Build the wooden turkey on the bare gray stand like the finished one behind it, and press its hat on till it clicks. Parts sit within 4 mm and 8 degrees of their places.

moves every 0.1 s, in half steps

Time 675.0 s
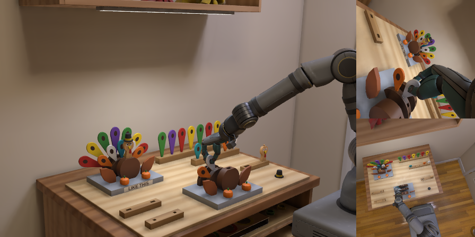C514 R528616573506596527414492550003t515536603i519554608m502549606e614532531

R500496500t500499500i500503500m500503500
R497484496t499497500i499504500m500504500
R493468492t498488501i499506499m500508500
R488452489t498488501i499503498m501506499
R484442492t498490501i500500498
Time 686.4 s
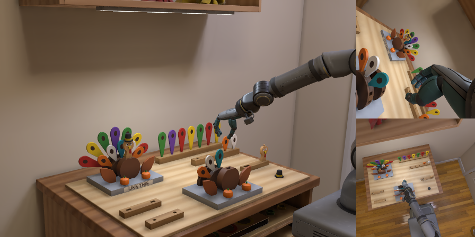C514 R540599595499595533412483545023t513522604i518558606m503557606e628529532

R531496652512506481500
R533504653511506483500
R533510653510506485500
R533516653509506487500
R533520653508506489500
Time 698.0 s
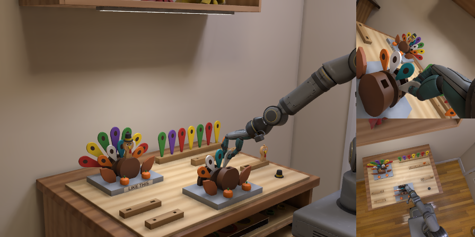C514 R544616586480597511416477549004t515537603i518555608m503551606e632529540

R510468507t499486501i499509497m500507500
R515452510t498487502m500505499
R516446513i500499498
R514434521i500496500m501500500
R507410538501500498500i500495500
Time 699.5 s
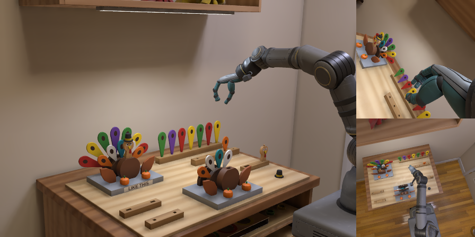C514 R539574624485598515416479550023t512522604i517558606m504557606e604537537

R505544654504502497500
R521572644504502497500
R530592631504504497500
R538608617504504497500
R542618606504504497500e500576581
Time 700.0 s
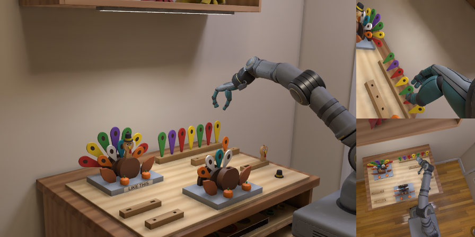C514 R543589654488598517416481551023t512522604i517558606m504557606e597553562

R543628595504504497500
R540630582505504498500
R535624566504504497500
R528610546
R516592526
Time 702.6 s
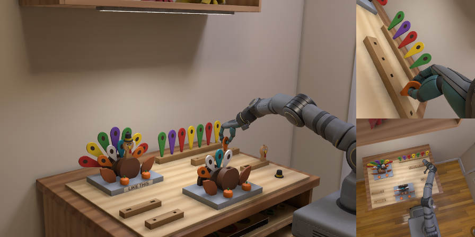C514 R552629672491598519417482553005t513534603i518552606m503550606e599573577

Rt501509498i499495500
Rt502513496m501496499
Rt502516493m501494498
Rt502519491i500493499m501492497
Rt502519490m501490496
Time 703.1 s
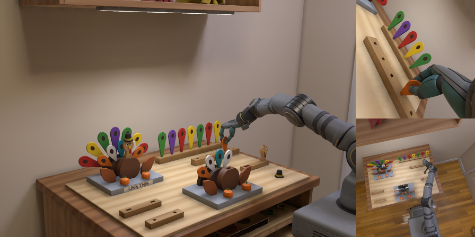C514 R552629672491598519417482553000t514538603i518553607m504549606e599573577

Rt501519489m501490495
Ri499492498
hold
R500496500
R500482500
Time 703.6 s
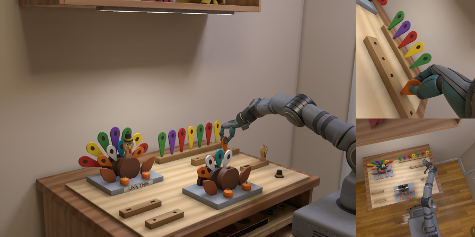C514 R552629672491598519417482553000t515539602i518553608m505549606e599573577

R500464500
R502446496
R503436490499500502500e497472485
R509430466493500510500
R516432436486500518500
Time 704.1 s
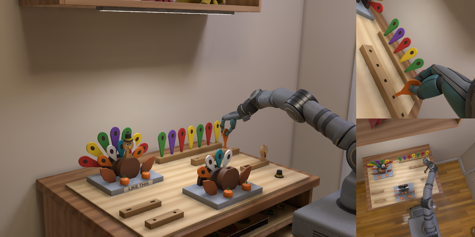C514 R552618670490598518417481553000t515539602i518553608m505549606e599568575

R525442400476500528500
R529456371468500535500
R529474350462498541500
R528486343462498543500e548410426
R526498342462498543500
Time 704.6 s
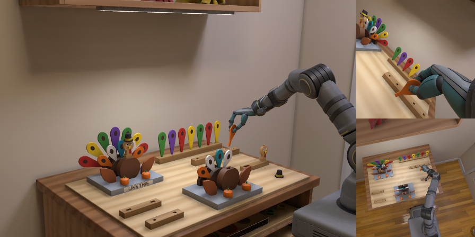C514 R557609644465594498424472558000t515539602i518553608m505549606e606545560

R522508342462498543500
R517516344460498542500
R511524345460498542500
R500534358464498538500
R491540375470500532500
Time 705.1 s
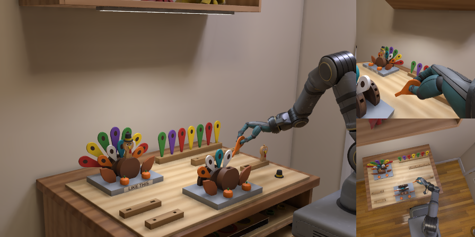C514 R559612610438574475433467566000t515539602i518553608m505549606e615535549

R485538408480500521500
R482532441489500512500
R486520470
hold
hold
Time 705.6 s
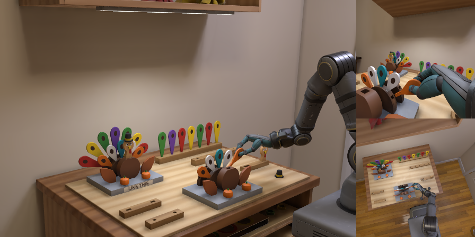C514 R556618596431565469437466570000t515539602i518553608m505549606e614536549

hold
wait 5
R499502502499498502500
R500508500498496504500
R498510499497494505500
R497512496
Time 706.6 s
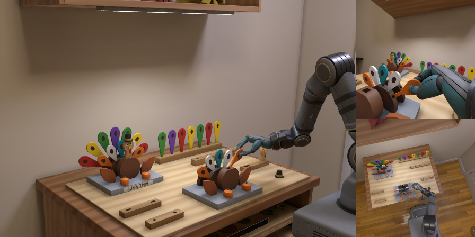C514 R555619596430564467436466568000t515539602i518553608m505549606e613537551

R494510495
R492508494
R492508494
R492508494
R492508494
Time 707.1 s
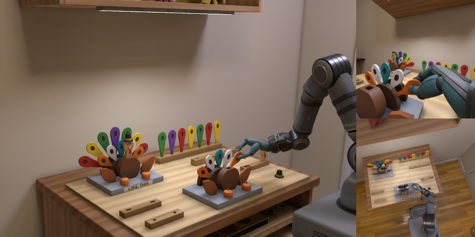C514 R554621595430563466435465568000t515539602i518553608m505549606e611538551

R490508493
R492508494
R492510494
R492510494
R492508494
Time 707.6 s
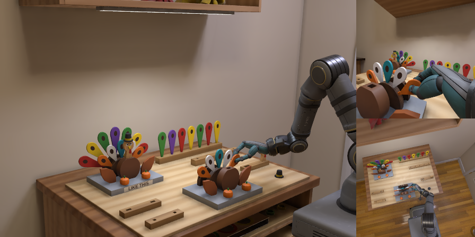C514 R552623593430563466435465568000t515539602i518553608m505549606e610539552

R494506495
R495504497
hold
hold
hold
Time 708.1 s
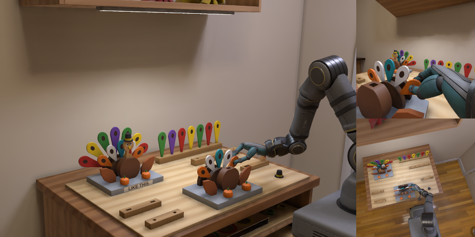C514 R551624592430563466435465568000t515539602i518553608m505549606e609539552

Rt499502500i500494499m500493497
Rt500501500i500498500m500497499
Rt500500499i500501500m500501500
Rt500501499i500502500m500502500
Rt500500499i500503500m500503500
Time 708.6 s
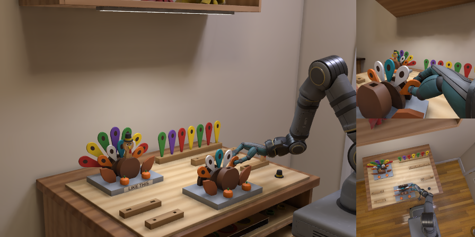C514 R551624592430563466435465568004t516537603i518555608m505551606e609539552

R504498502t500499500i500503500m500503500
R511488508t499494500i499506499m500505500
R523478517t498488501i500505498m499507499
R533464527t498488501i500502498m499504499
R536456535501500498500t498491501i500499498
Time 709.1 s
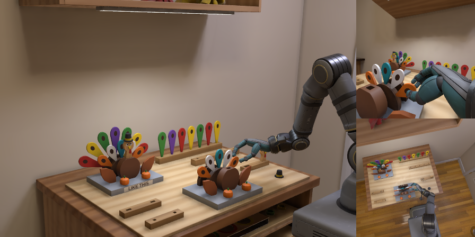C514 R554621594430563466435465568019t514527604i518560606m504557605e611538551

R519448546505500494500m499500500
R492446554511502488500i500498500
R448448561517502480500
R409450565524504472500t500499501
R387460560526504468500e465508484
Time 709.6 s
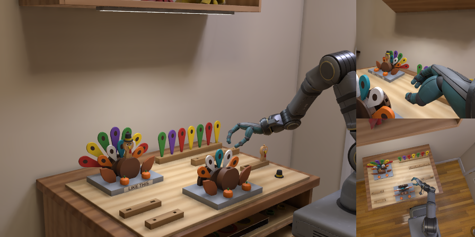C514 R547609607439575474431467565023t513522604i518557605m503557605e615535548

R383468554524504472500t500499500
R404480537516502482500
R430488526510502489500
R461494514
hold
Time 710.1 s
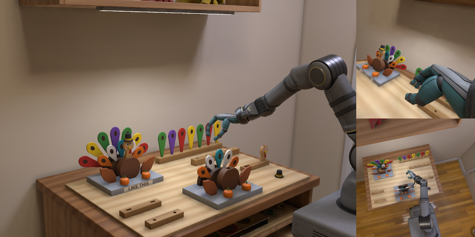C514 R531606614448584482429469563023t513521604i518557605m503557605e607538547

hold
hold
B501499500
B508494500
B520485500
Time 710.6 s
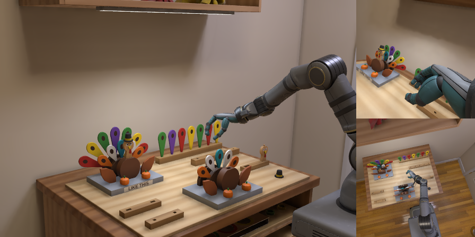C514 R531606616448584483429469563023t513521604i518557605m503557605e606539549

B532476500
B539470500
B539470500
B533474500
B521484500
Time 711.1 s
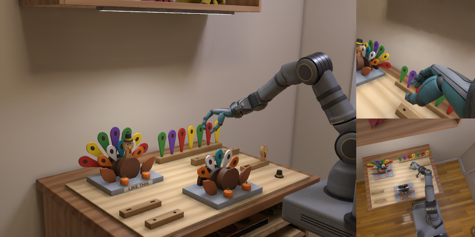C514 R529606640448584482429469563023t513521604i518557605m503557605e605539571

hold
hold
hold
hold
hold
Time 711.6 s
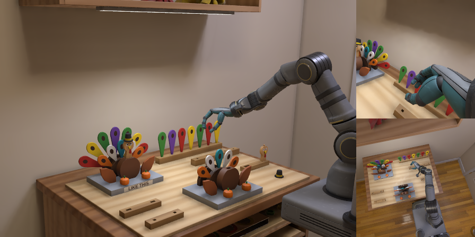C514 R529606640448584482429469563023t513521604i518557605m503557605e605539574

hold
hold
R498482504
R493464512
R481446533
R465442558
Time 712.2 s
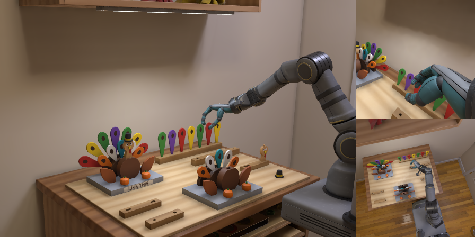C514 R528601642448584482429469563023t513521604i518557605m503557605e605538574

R443458592
R425484612
R416522616
R419552602
R436574570
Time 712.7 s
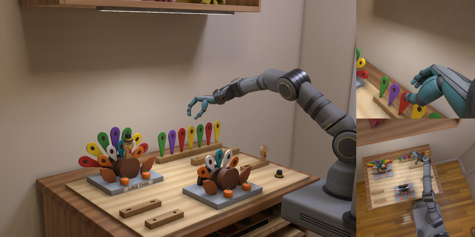C514 R513600664449584482428470563023t513521604i518557605m503557605e594557590

R454582539
R470578514
R482570500
R488560493
R490550493
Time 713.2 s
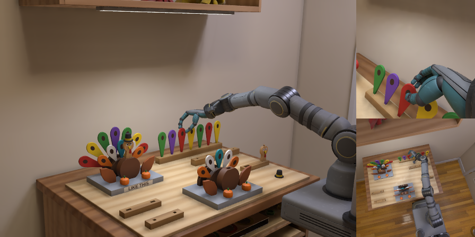C514 R506616668448584482429469563023t513521604i518557605m503557605e591571596

R494532495e490514497
hold
hold
hold
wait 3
R503498499
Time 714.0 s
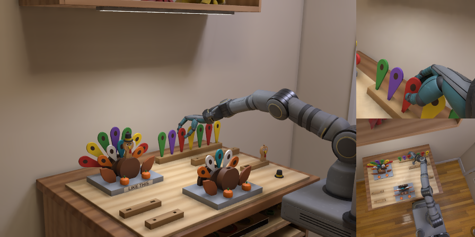C514 R505620667448584482429469563023t513521604i518557605m503557605e589572596

hold
hold
R502498501
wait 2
Rt499508501i501495501m500495501
Rt500511499i501495500
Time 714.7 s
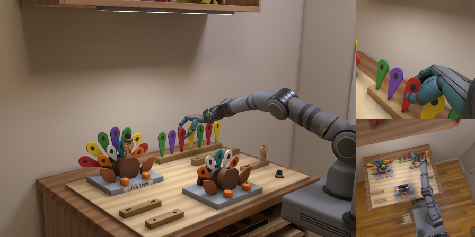C514 R506620667448584482429469563018t512525605i518555606m503555606e590572596

Rt500513498i500495500m500494500
Rt502514497i500495500m500493499
Ri499495500
Rt502510497
Rt502513495i499494499m500495498
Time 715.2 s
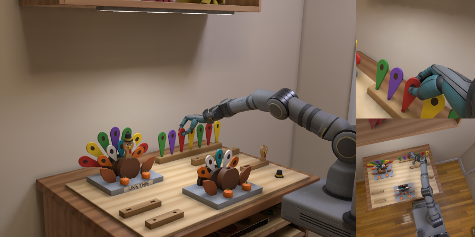C514 R506620667448584482429469563002t514536603i518552607m503549606e590572596

Rt502516493i500493498m500493497
Rt502517492m500491497
Rt502519490
Rt502519490m501491496
hold
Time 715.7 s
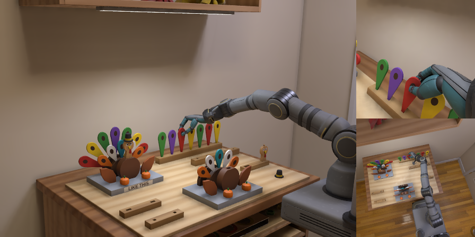C514 R505620667448584482429469563000t515538603i519553607m503549606e590572596

hold
R502482501
R501464498
R502442496
R505428487
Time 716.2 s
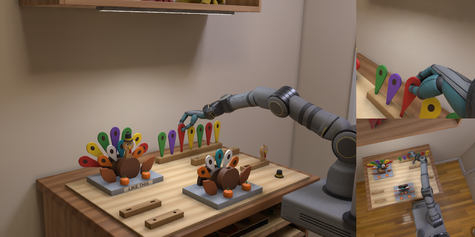C514 R506614667448584482429469563000t515539603i519553607m503549606e590570595

R513408466501500498500
R520390440
R527380415504500497500
R532380397505500496500e537386400
R532388383505500494500e550394393
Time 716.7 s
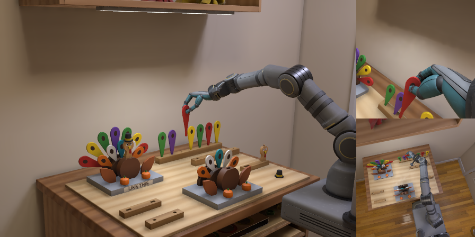C514 R509593654449585484429469563000t515539603i519553607m503549606e594550582

R530398374505500491500e563406393
R526412365507500490500e576418398
R522428356509500487500
R513454346514498482500
R504478342517498475500
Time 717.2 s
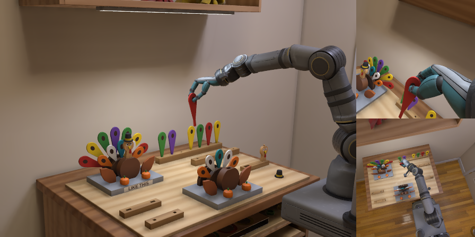C514 R515575621457590491426471560000t515539603i519553607m503549606e610533560

R492510340523498469500
R481534343529500466500
R470560351536500462500
R463576361540500458500e448526401
R458592369543500453500e419550378
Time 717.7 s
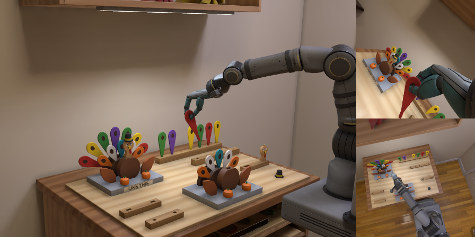C514 R511584592480598510419478555000t515539603i519553607m503549606e615531546

R454602377545500449500e407576372
R454614385547500445500
R456622395547498445500
R460624409542498450500
R468616424536500458500
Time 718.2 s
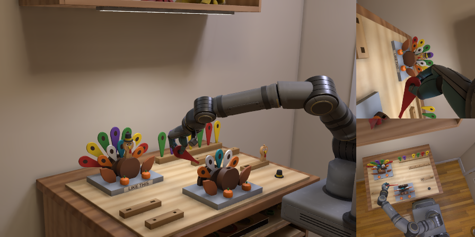C514 R503607569517589543413493550000t515539602i519553607m503549606e594551523

R480594449524500472500
R491568470513500484500
R498536487
hold
hold
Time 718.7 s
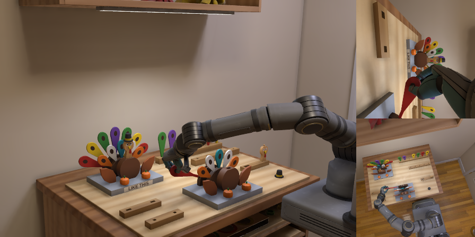C514 R500621561529580552413499549000t515539602i519553607m503549606e587564519

R501500503
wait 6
R504500505
R508500506499496502500
R511500510
R511502510499496502500
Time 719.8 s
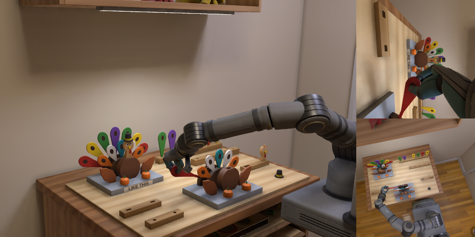C514 R501621562527581552412499548000t515539602i519553607m503549606e588563518

R511502510
R511504510
R512504511
R511506510
R511506510
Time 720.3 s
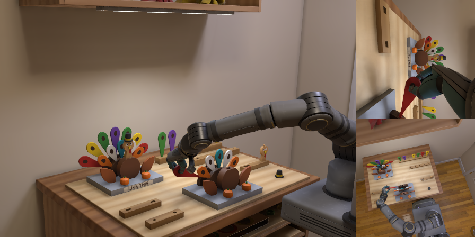C514 R503622564527581552412498547000t515539602i519553607m503549606e590561518

R511504510
R512504511
R512504511
R512506511
R510506512
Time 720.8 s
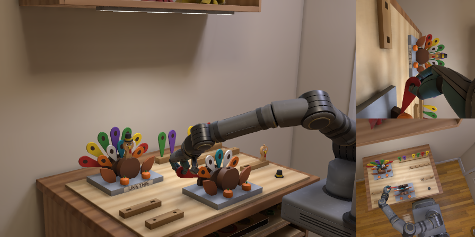C514 R506623566527581552412498547000t515539602i519553607m503549606e591560517

R508504511
hold
R504500505
hold
hold
hold
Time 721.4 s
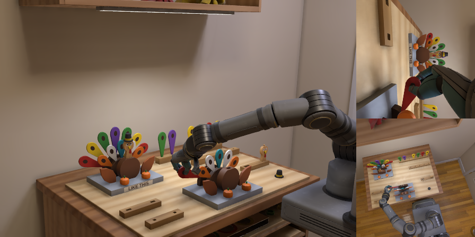C514 R507624567527581552412498547000t515539602i519553607m503549606e591560517

Rt500501499i500496499m500499499
Rt500499500i500499500m500499500
Ri500501500m500501500
Rt500500499i500502500m500502500
Rt500499500i500503500m500502500
